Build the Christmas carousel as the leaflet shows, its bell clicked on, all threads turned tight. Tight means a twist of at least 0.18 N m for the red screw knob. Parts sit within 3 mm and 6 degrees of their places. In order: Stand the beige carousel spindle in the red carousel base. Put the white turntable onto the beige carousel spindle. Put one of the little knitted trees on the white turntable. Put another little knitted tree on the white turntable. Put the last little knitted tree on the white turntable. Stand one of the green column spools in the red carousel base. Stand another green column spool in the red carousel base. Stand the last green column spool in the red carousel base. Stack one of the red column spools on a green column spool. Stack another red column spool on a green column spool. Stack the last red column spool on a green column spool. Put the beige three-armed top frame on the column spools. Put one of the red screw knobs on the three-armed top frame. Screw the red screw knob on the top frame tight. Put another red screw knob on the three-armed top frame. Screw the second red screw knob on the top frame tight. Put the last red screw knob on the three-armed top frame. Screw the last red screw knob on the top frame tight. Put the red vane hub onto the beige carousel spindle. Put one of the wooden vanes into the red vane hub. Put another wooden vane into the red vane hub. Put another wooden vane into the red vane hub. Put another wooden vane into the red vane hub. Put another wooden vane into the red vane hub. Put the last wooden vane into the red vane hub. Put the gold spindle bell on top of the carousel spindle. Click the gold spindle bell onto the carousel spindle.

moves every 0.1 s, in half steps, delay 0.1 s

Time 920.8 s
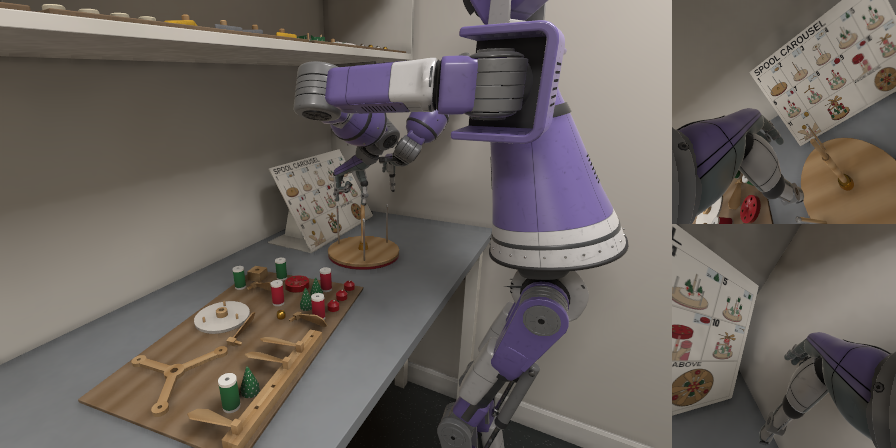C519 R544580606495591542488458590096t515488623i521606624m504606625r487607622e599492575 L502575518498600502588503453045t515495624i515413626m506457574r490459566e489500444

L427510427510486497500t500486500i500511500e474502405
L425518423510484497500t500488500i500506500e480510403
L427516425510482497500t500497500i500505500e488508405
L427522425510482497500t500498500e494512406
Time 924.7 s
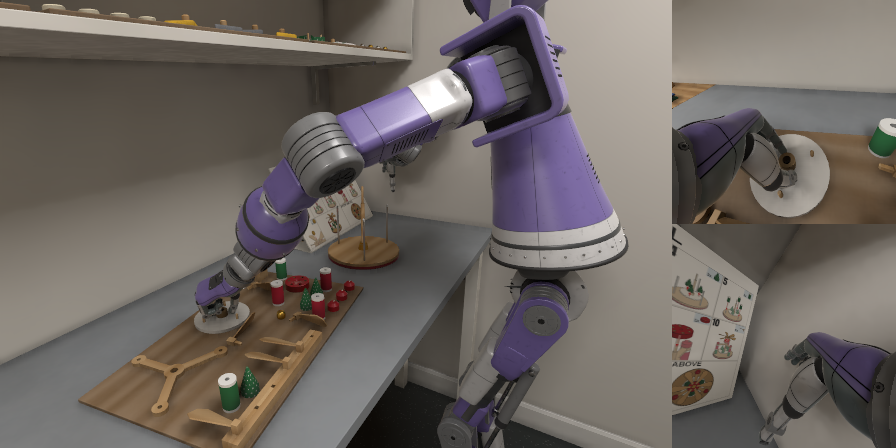C519 R544580606495591542488458590096t515488623i521606624m504606625r487607622e599492575 L428615443495592538599500513014t515473624i515433626m506456574r490459566e493521388

Lt499495500i500500499
Lt500498500i500499500
Lt500494498i501507498m500500499r500500499
Lt501490497i502514497m500500497r500500497
L498500500t501485496i503518495
L498488500m500500497r500500497
L500476500t500487496i501513496m500500497r500500497
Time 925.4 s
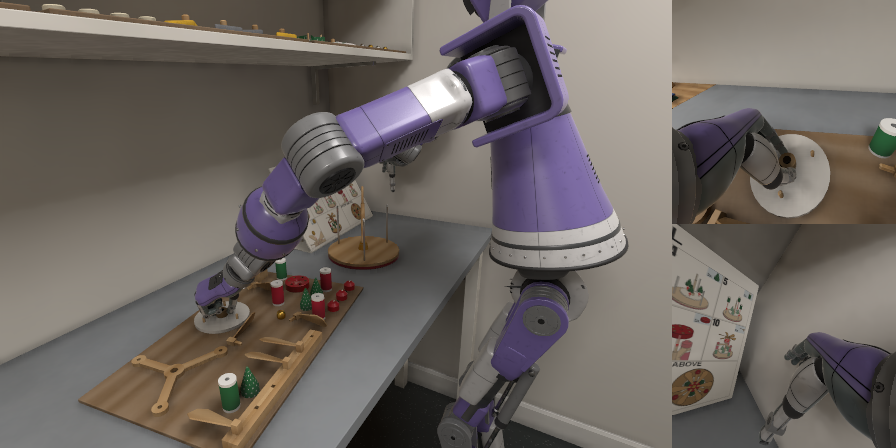C519 R544580606495591542488458590096t515488623i521606624m504606625r487607622e599492575 L428615443495592538599500513011t516471624i516436625m506456572r490459564e493520388

L500470500t500492498i500508498m500500497
L502470502t500494498i500506498m500500497r500500497
L509462509i501506499m500500497e499472488
L521454521t501493498m500500497r500499497e499468486
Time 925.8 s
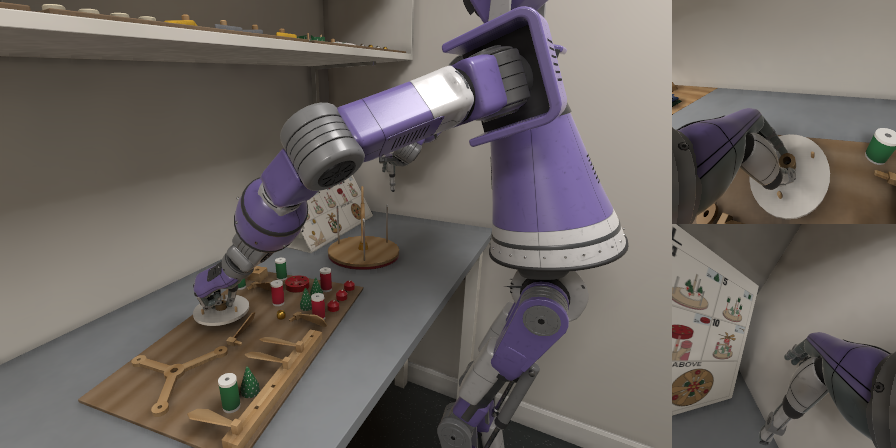C519 R544580606495591542488458590096t515488623i521606624m504606625r487607622e599492575 L429609443495592538599500514012t515472624i515436625m507456568r490459560e493515385

L536448538m500500497e501470486
L551444551500502500500e501474488
L560440560500504500500t501493499i501508498r500499499e499476492
L562444562500504500500t501491498i501510497m500499499e496482500
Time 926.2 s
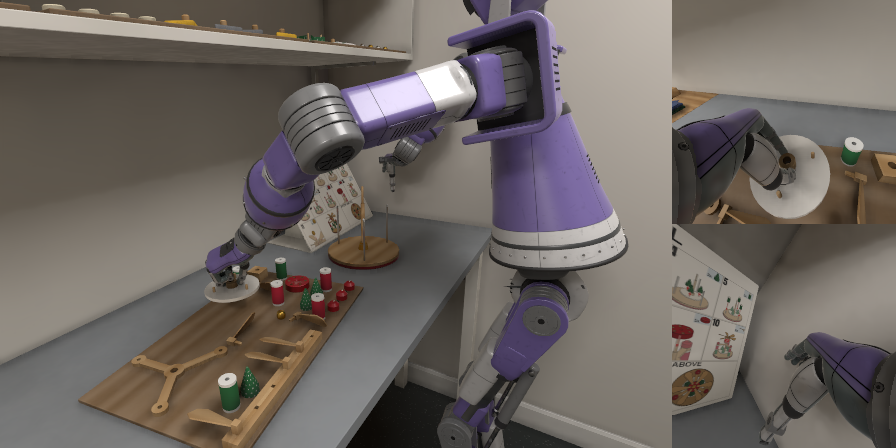C519 R544580606495591542488458590096t515488623i521606624m504606625r487607622e599492575 L438596452495592539599500513011t515472624i515435626m507456565r490458558e494509382

L562444566500504500500t502489498i502511497m500499499r500499499e495484508
L564446568502504498500t502487497i502512497e491486519
L566450568500504498500t502486496i502513496m500500499r500499499e488486525
L566454568500504500500t502485495i502515495e484490533
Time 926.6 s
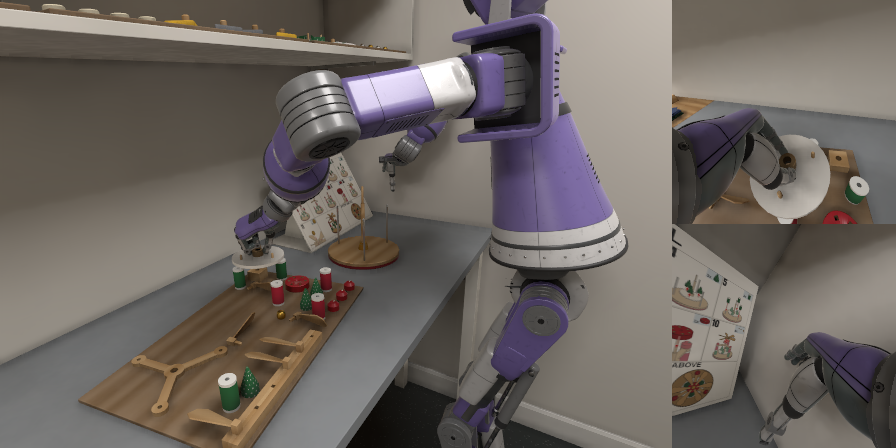C519 R544580606495591542488458590096t515488623i521606624m504606625r487607622e599492575 L451585467496592539599500510011t515471624i515436626m507455564r490457557e492506385

L567450570500506500500e483488541
L569452570e481488549
L569454572500504498500e480488557
L569458570500506500500t501486496i502513496e480488565
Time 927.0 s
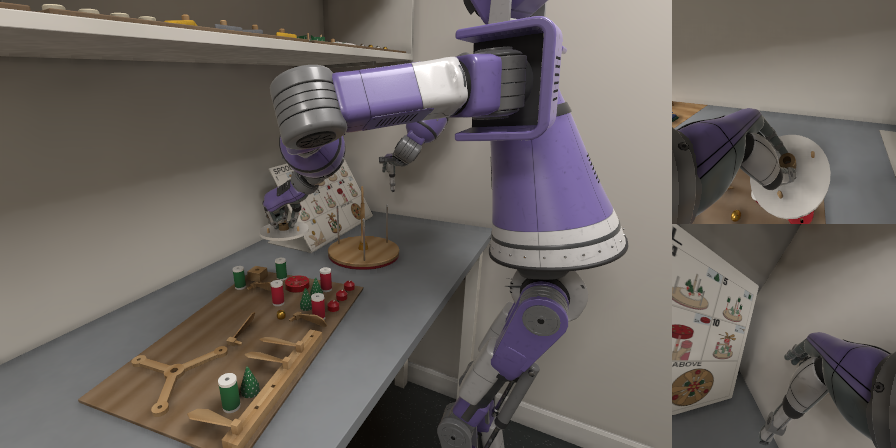C519 R544580606495591542488458590096t515488623i521606624m504606625r487607622e599492575 L466574482497592539600500507011t516471624i515436625m507455563r490456556e487504396

L569458570t501485496i502515496e483488571
L567458570500504500500e487486577
L569460572500504498500t501490497i502510497e491486585
L571464570500504498500t501491498i501509497e496488588
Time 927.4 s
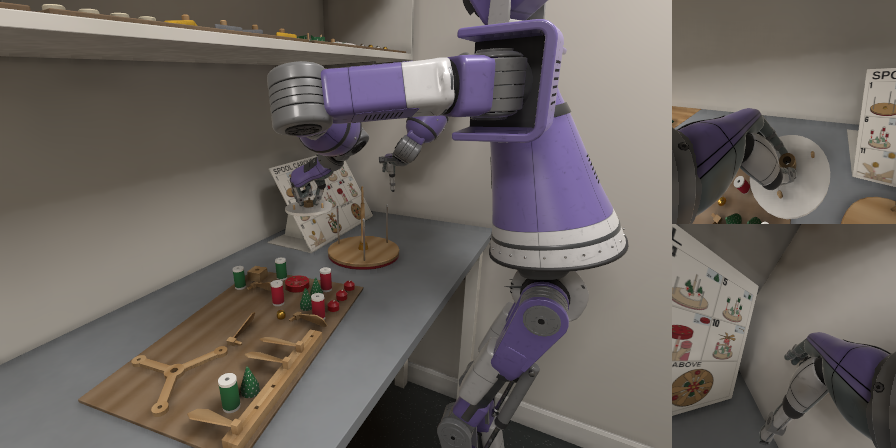C519 R544580606495591542488458590096t515488623i521606624m504606625r487607622e599492575 L481565498498592539600500504011t515471624i515436626m507455563r490456556e484501413

L569466570500504500500t501494499i501506498e502488592
L571468574500504500500r500501500e508488596
L573472573500504500500m500500501e516490599
L573480573500504500500t501492498i501507498r500501501e522494597
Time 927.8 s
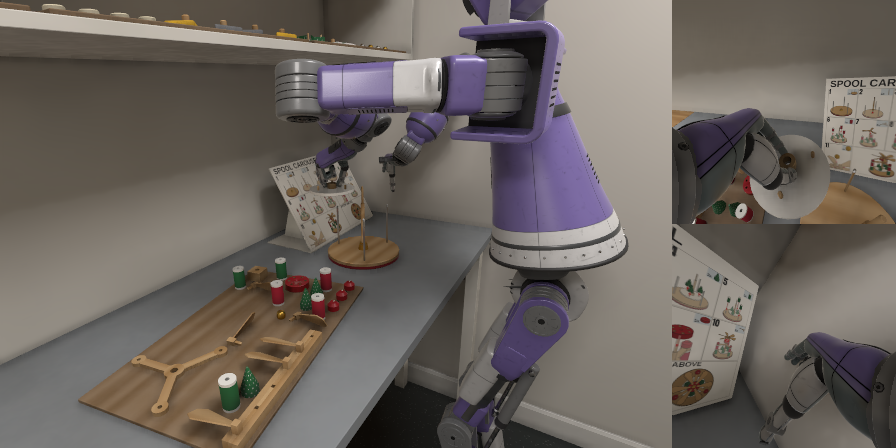C519 R544580606495591542488458590096t515488623i521606624m504606625r487607622e599492575 L497557513500592539600500501012t516472624i515435625m507455563r490457556e486498434

L573490573500504500500t501490498i501509498e530502596
L564502568t501492498i501507498e534510586
L549520551502502500500t500491498i501509498m500500499r500499499e528518566
L530536530t501490497i502511497e519524539
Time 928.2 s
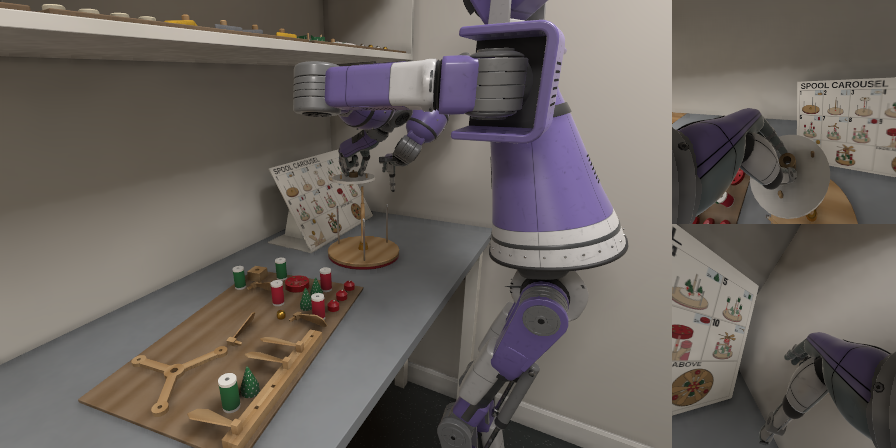C519 R544580606495591542488458590096t515488623i521606624m504606625r487607622e599492575 L512556529500592539600500499011t516471624i515435625m507455564r490458557e492500453

L513526511t501491498i502510498
L502506502t501494498i501507498
Lm500500501r500500501
L500500500r500501501
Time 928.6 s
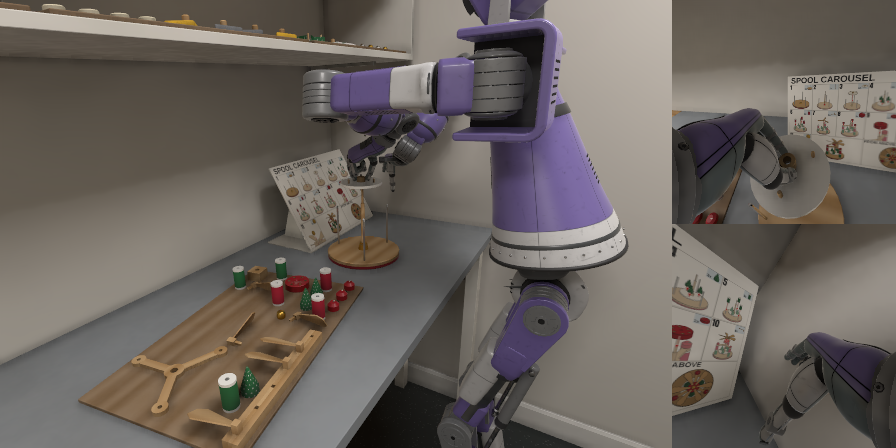C519 R544580606495591542488458590096t515488623i521606624m504606625r487607622e599492575 L514561531500592539600500498012t516472624i515435625m507455563r490457556e493503455

L502500500
L504506498
L504514496
L502520498500498502500
